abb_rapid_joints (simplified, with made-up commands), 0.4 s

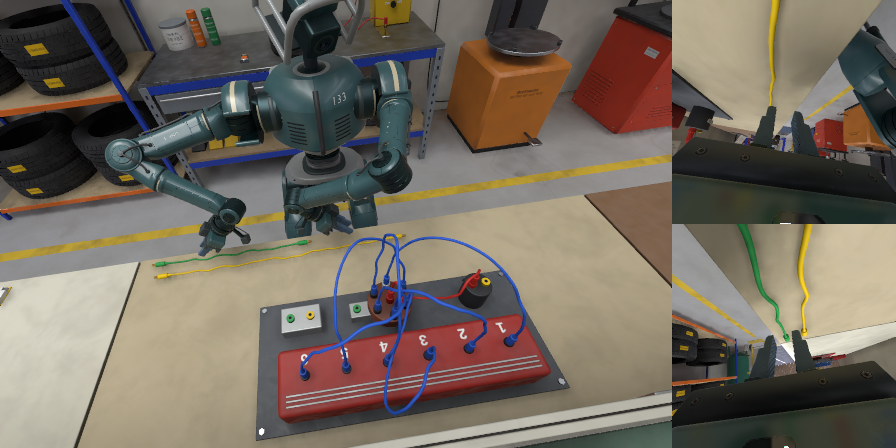R joints 88 72 -131 134 -137 103 -18, 261 -428 67, 1 -70 -71, 100 2 -1, 23. L joints 87 -12 -120 100 -82 103 22, 258 47 68, 1 70 -71, -100 1 0, 23. Torso joints 413. Base. Camera 885 -13 832, -65 2 -76, 12 99 -8
T_ROB_R: MoveAbsJ [88.1,71.8,-131.5,133.7,-137.4,103.4,-18.0], v10, fine, tool0;
T_ROB_R: g_MoveTo 23.1;
T_ROB_L: MoveAbsJ [86.5,-12.1,-120.0,99.6,-81.9,103.4,21.9], v10, fine, tool0;
T_ROB_L: g_MoveTo 23.1;
Set_torso [413.4];
Set_base [0.0,0.0,0.0];

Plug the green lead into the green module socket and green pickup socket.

T_ROB_R: MoveAbsJ [88.1,71.7,-131.5,133.7,-137.4,103.4,-17.9], v200, fine, tool0;
T_ROB_L: MoveAbsJ [86.5,-12.1,-120.1,99.7,-82.0,103.4,21.9], v200, fine, tool0;
Set_base [-5.3,-66.5,-0.1];
